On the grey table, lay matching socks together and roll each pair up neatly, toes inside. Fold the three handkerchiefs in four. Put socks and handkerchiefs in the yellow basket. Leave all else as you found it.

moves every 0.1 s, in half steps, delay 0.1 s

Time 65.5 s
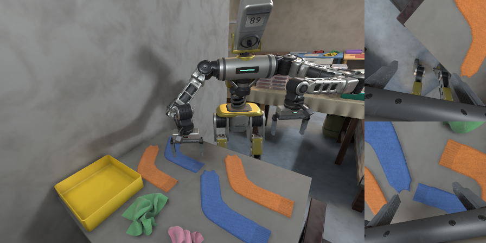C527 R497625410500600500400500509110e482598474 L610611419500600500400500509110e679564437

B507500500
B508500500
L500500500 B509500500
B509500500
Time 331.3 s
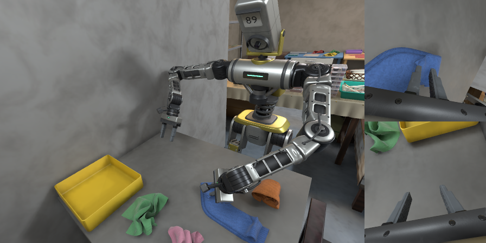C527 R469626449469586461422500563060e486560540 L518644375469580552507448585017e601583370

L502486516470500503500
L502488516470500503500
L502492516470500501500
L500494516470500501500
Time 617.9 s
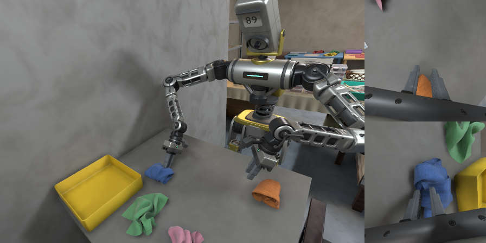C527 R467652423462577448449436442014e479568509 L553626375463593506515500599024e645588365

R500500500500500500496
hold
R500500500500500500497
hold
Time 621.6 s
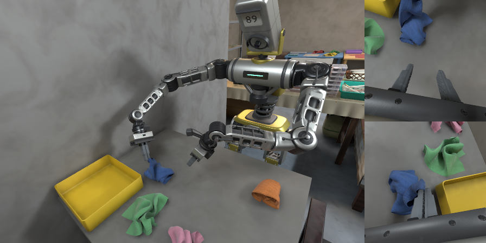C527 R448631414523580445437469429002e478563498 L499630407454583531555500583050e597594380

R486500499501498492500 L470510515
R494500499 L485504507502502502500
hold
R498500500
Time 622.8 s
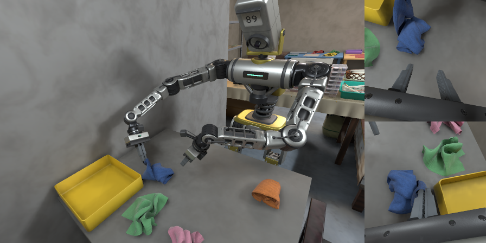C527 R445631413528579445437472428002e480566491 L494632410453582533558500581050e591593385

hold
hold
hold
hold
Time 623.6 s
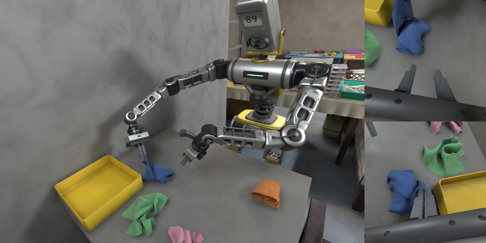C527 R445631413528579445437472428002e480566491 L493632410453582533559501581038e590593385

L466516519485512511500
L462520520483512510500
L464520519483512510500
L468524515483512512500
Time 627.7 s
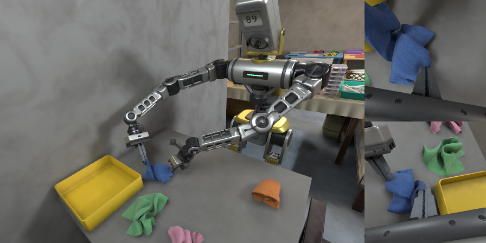C527 R445631413528579445437472428002e480566491 L474653419446581523570527566003e573590408

hold
hold
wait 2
R502496502 L500494498500498502500
R502492504498500500500 L500484496
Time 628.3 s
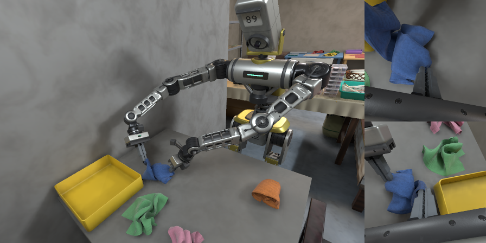C527 R445631413528579445437472428002e480566491 L474653419446581523570528566003e573590408

R503486508496500502500 L501468490498496502500
R507480509494500503500 L501452486498496504500
R511474511493500505500 L506446482498494504500e517496451
R511472511495500506500 L508446483498494504500e515492453
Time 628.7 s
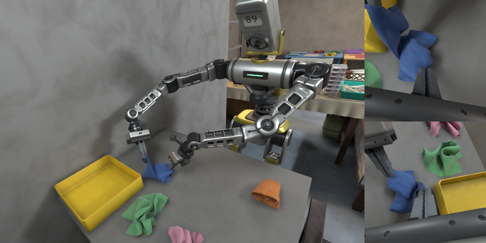C527 R446627415526577442437469429002e479564496 L474646416443580521567530568003e576591402

R511472511495498506500e494476540 L510446485494494503500e516494461
R513470511495496508500 L511448487492492503500
R515466510495496510500 L514448485492490503500
R518462506495496510500 L516448485491490505500
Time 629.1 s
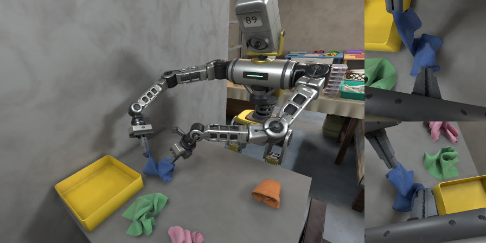C527 R449621417523577440440462429002e477559505 L476634413440579513562535570003e580590393

R522460504495496510500 L518448484489490505500
R522460502495496510500 L518450484489490505500
R522460502495496510500 L518450484489490505500
R522458502493494509500 L518450484490490503500
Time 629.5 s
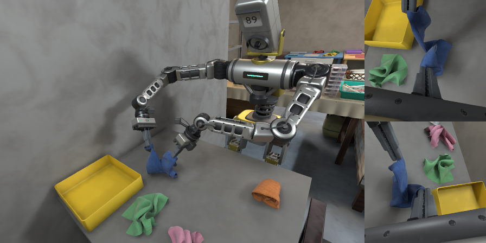C527 R453613418519576438445456429002e477555513 L480623410437577503555542572003e583588387

R522458502493494509500e503478528 L518448484490490503500
R522458500493496509500 L518448484490490503500
R522458500493496511500 L520450484488490503500
R522458500493496511500 L522452484488488501500
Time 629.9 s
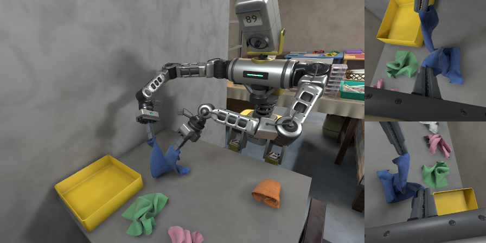C527 R458603418515574435451448430002e478551519 L484612406435576492549549572003e585584383

R522456500493498511500 L519450486488486501500
R522456498493496511500 L519450486488486501500
R522456498491496511500 L521450486486488501500
R522456498491496509500 L521450486486488501500
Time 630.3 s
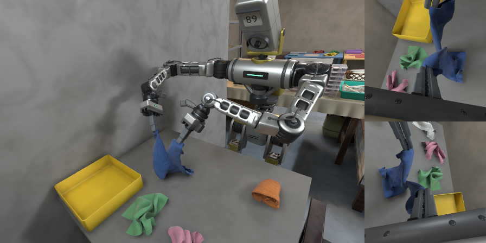C527 R463594418510572431458440432002e479548524 L489601403436574479542556571003e585580381

R520456498491496509500 L522450484488486501500
R520456498493496511500 L522450484488486501500
R518456500493498511500e507482515 L522452482486488501500
R518458500491498511500 L524452482486488501500e495468489
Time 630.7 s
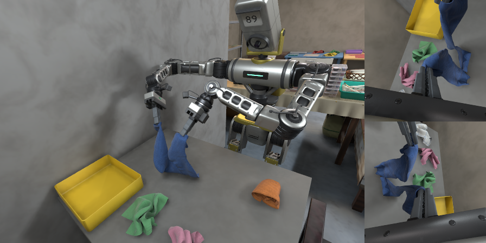C527 R467586418507568427464434434002e481547528 L493592400438571468535562570003e584575379

R516458500491496509500 L524454482486486501500
R516458502491496509500 L524454480486484501500
R514458501489498509500 L522454480486484499500
R514458501489500509500 L522454478486482499500
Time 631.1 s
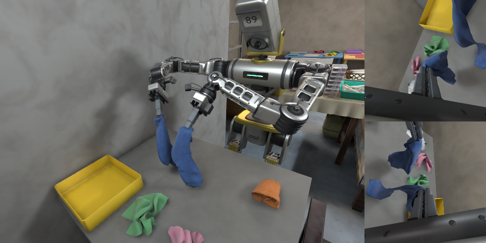C527 R471575418503563422471426439002e482544531 L499580395442566453527570565003e582569378

R514460501489500509500 L524456478486482499500
R514458499489498509500 L524456478486484499500
R512458499489498509500 L524454476486484499500
R512460501489498509500 L525456474486484501500
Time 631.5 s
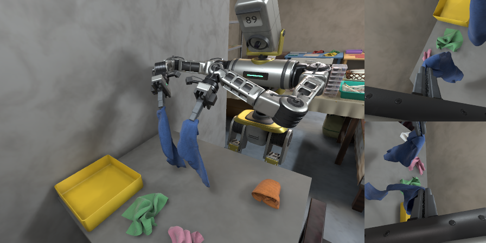C527 R473568418500558418476421444002e483544534 L503572391449562441521576562003e581563377

R512460501489498509500 L525456472486482501500e501458494
R512460501489498509500 L525456472486482499500e503440490
R510460501489500509500 L525458472486484499500e509424491
R510460501489500507500 L525460472486484499500e515416491
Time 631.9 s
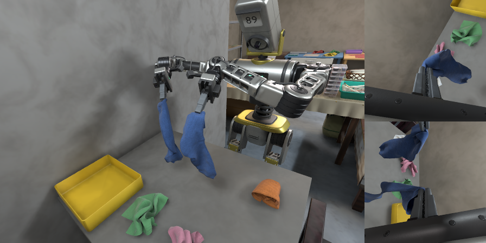C527 R476558418497550413482415451002e484544536 L509561385458555427513583555003e581553376

R508460501489498509500 L527458471486484499500e519418494
R508464503489498509500 L527460471488484499500e518424500
R506474503493498505500 L520470478490488499500e514444503
R502482500496500504500 L511480487494492499500e508468503
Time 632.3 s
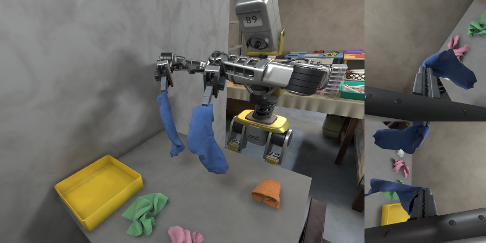C527 R478550419495543410488410458002e485543538 L515552379468547418508588548003e584536375

R500490500 L505492494e504488500
hold
R500500500
hold
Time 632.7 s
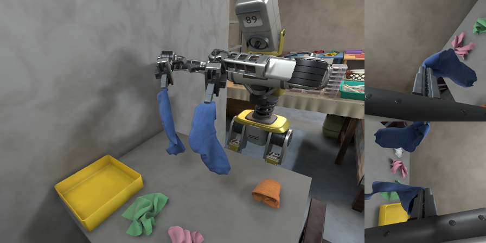C527 R478548419495542409489410459002e485543539 L516551378470546417507588546003e586532375

hold
hold
hold
hold
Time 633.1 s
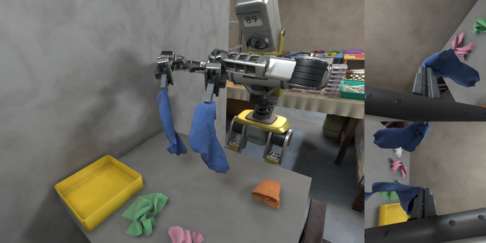C527 R478548419495542409489410459002e485543539 L516551378470546417507588546003e586532375

hold
hold
hold
hold
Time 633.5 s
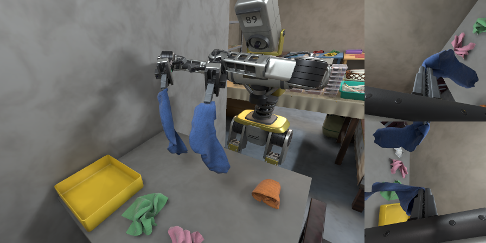C527 R478548419495542409489410459002e485543539 L516551378470546417507588546003e586532375

hold
hold
hold
hold
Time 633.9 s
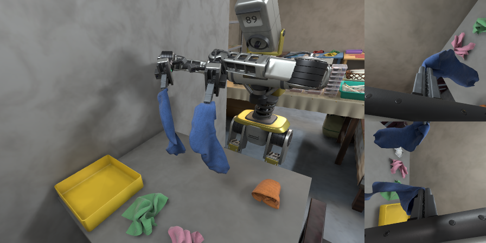C527 R478548419495542409489410459002e485543539 L516551378470546417507588546003e586532375

hold
hold
hold
hold
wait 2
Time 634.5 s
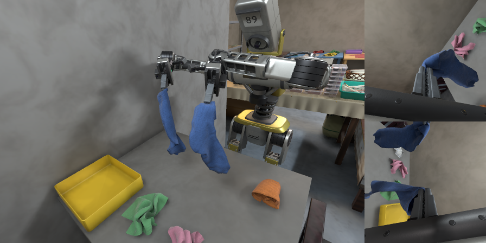C527 R478548419495542409489410459002e485543539 L516551378470546417507588546003e586532375

hold
hold
hold
hold
hold
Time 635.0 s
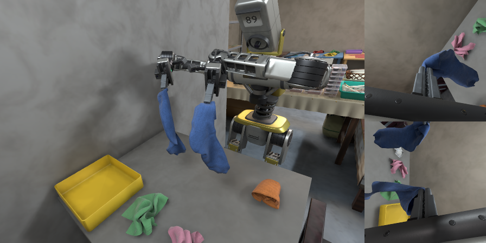C527 R478548419495542409489410459002e485543539 L516551378470546417507588546003e586532375

hold
hold
hold
L501502486500498500500e508490497
L503504470e519480492
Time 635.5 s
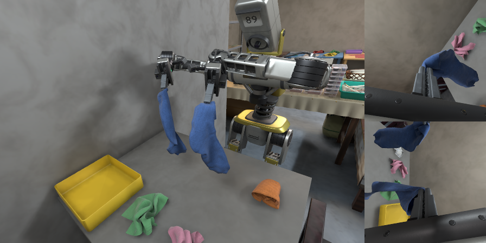C527 R478548419495542409489410459002e485543539 L516551378470546417507588546003e586532375

L507508448502496500500e531470487
L509514433504494500500e538470484
L509518429506492501500e534480483
L506522436506492501500e524498484
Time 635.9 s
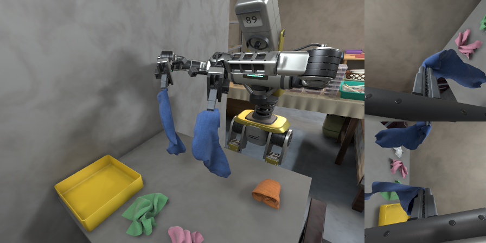C527 R478548419495542409489410459002e485543539 L517553368472547416506588548003e592527373

L505526450504492500500
L506528462504494498500
L504530476506494499500
L501534490506496501500
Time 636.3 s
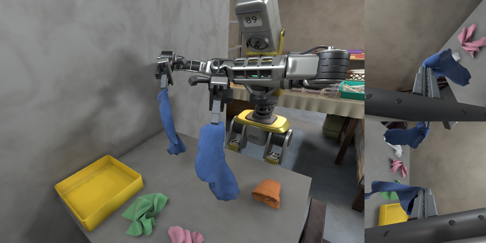C527 R478548419495542409489410459002e485543539 L518559356478551417503585552003e595528370

L500542504508498501500
L499548514508500501500
L500554520510502501500
L499558526510502501500
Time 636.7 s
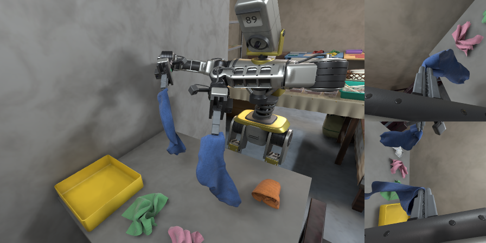C527 R478548419495542409489410459002e485543539 L518568357478556420502582557003e595533368

L499558528512502501500e494524497
L499558530512502501500e492524499
L501552532510504501500e494522499
L501548532510504501500
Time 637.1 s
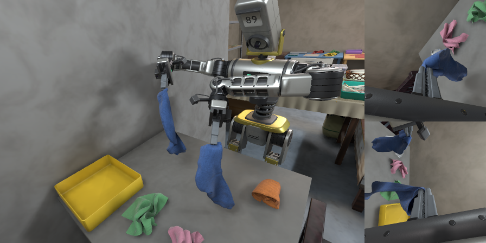C527 R478548419495542409489410459002e485543539 L518579362477561424502578563003e593538368

L501544534512504501500
L502542538512504501500
L502540540512504501500
L502540542512504501500
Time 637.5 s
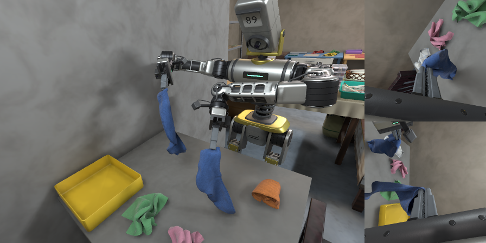C527 R478548419495542409489410459002e485543539 L519590371474567431504572569003e592544368

L502540544512504501500
L503538547510504501500
L503536547510504499500
L504534543510504499500
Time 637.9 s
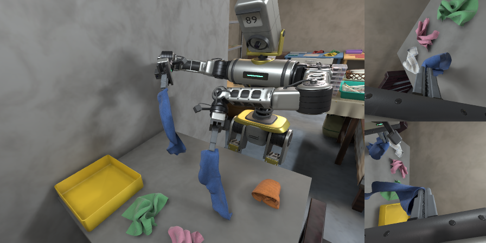C527 R478548419495542409489410459002e485543538 L519599380471572437506566575003e590549369

L503522528508504501500
L501508510
hold
hold
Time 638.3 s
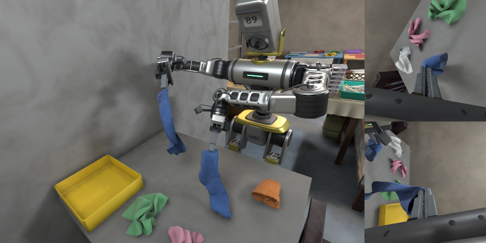C527 R478548419495542409489410459002e485543538 L520602385470575441507563577003e589552369

hold
hold
hold
hold
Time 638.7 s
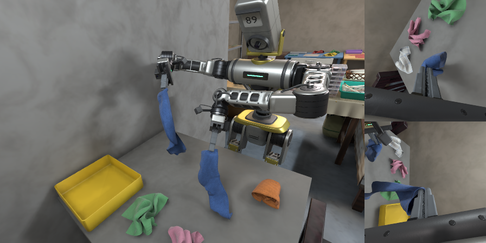C527 R478548419495542409489410459002e485543538 L519602385470575441507563577003e589552369

hold
hold
hold
hold
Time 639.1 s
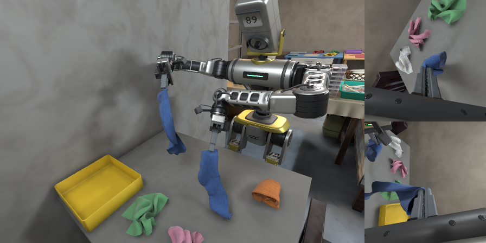C527 R478548419495542409489410459002e485543538 L519602385470575441507563577003e589552369

L502516520504502500500
L504532541508504501500e487514511
L505538547510504501500
L506538545512504499500
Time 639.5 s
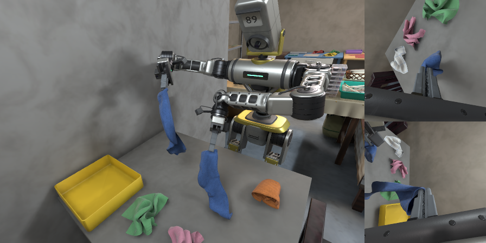C527 R478548419495542409489410459002e485543539 L520606389469577444508561579003e588554370

L508540545516506500500
L506540545516508500500
L508540541516510500500
L508540543516510498500
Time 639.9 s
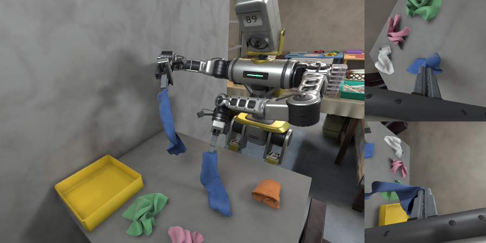C527 R478548419495542409489410459002e485543539 L521615400466582455512552585003e587559371

L508540541516508498500
L508540543516508500500
L508540543516510500500
L510538543516510500500
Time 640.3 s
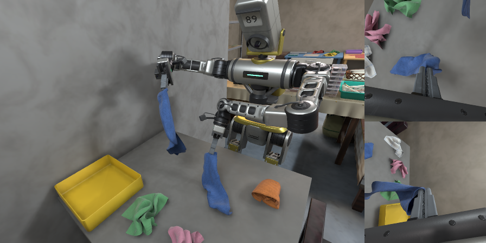C527 R478548419495542409489410459002e485543539 L523624409464587467518541589003e588565372

L510538543516508500500e502522504
L512538543516508500500
L512534545516510498500
L514532546518510498500
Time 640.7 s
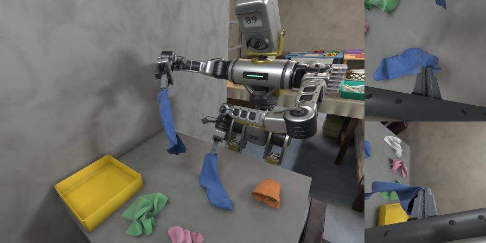C527 R478548419495542409489410459002e485543538 L525632419463591480525530592003e589571373

L515530552520512496500
L517530556521514494500
L518526560523516494500
L517526556522516496500
